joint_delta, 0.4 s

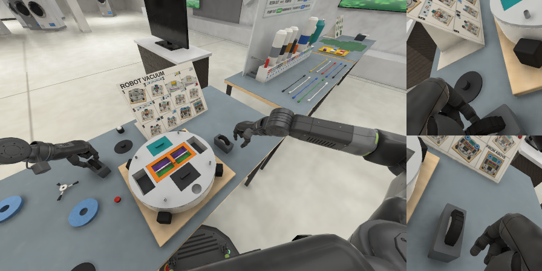R joints 72 72 -81 121 57 -52 44, 442 -259 899, -2 6 -100, 96 26 0, 19, tips 15 23 124, 15 70 126, 7 44 74, -10 40 66, -22 39 60. L joints 94 77 -107 99 105 -40 -28, 462 368 889, 0 0 -100, -76 65 0, 4, tips 15 -32 124, 16 -60 125, 7 -44 72, -10 -40 64, -21 -39 58. Torso joints 290. Base. Head -11 46. Camera 91 -16 1379, 65 -14 -75, -20 -98 1

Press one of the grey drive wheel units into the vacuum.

R500500500500500500500501t500500500i500500500m500500500r500500500l501500499 L517507515511499469510496t502480493i503517494m500500496r500500495l501500496 B500500500
